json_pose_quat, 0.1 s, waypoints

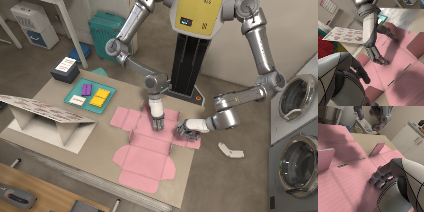R 612 -24 19, 0 0 -100, 88 47 0, 80, tips 11 2 134, 25 99 136, 6 99 135, -11 100 131. L 684 137 89, 26 -13 -96, -3 99 -15, 26, tips 15 -22 122, 17 -80 124, 7 -47 80, -11 -43 72. Base. Camera 1080 91 896, -53 -14 -84, -32 94 5
{"right": {"position": [0.612, -0.024, 0.019], "rotation": [0.001, 0.512, 0.859, 0.001], "gripper": 0.080, "thumb": [0.011, 0.002, 0.134], "index": [0.025, 0.099, 0.136], "middle": [0.006, 0.099, 0.135], "ring": [-0.011, 0.100, 0.131]}, "left": {"position": [0.684, 0.137, 0.089], "rotation": [0.132, -0.025, 0.988, -0.070], "gripper": 0.026, "thumb": [0.015, -0.022, 0.122], "index": [0.017, -0.080, 0.124], "middle": [0.007, -0.047, 0.080], "ring": [-0.011, -0.043, 0.072]}, "base": [0.000, 0.000, 0.000]}

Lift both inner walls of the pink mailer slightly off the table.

{"right": {"position": [0.612, -0.025, 0.008], "rotation": [0.001, 0.517, 0.856, 0.001], "gripper": 0.081, "index": [0.025, 0.099, 0.135], "middle": [0.006, 0.100, 0.135]}, "left": {"position": [0.641, 0.179, 0.069], "rotation": [0.077, -0.021, 0.990, -0.116], "gripper": 0.025, "ring": [-0.011, -0.044, 0.071]}, "base": [0.000, 0.001, 0.001]}
